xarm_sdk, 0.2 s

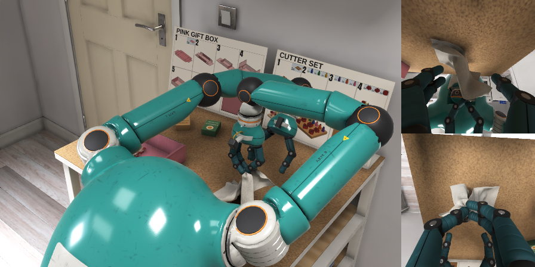R 373 -23 158, 0 0 -100, -6 100 0, 0, tips 0 -6 143, 12 6 145, -12 7 145. L 486 -26 118, -65 0 -76, 0 -100 0, 87, tips 0 52 146, 12 -53 147, -12 -51 147. Base. Camera -496 -550 897, 67 53 -53, 62 -78 0
right.set_servo_cartesian([372.8, -22.7, 158.1, -179.9, -0.1, -176.5])
right.set_gripper_position(0)
right.move_thumb(0.0, -6.1, 143.1)
right.move_index(11.5, 5.7, 145.0)
right.move_middle(-11.5, 6.7, 145.3)
left.set_servo_cartesian([485.9, -25.7, 118.4, -180.0, 40.6, 0.0])
left.set_gripper_position(585)
left.move_thumb(0.0, 52.3, 145.8)
left.move_index(11.5, -52.6, 147.0)
left.move_middle(-11.5, -50.5, 146.8)
base.move(0.0, 0.0, 0.0)

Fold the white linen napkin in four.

right.set_servo_cartesian([372.9, -24.8, 148.5, -179.9, 0.0, -176.5])
right.move_thumb(0.0, 4.2, 138.0)
right.move_index(11.5, -3.9, 140.7)
right.move_middle(-11.5, -2.8, 141.1)
left.set_servo_cartesian([485.6, -29.8, 113.3, -179.7, 39.1, 0.2])
left.set_gripper_position(566)
left.move_thumb(0.0, 51.4, 145.9)
left.move_index(11.5, -50.2, 147.0)
left.move_middle(-11.5, -48.8, 146.8)
base.move(0.0, -0.1, 0.0)
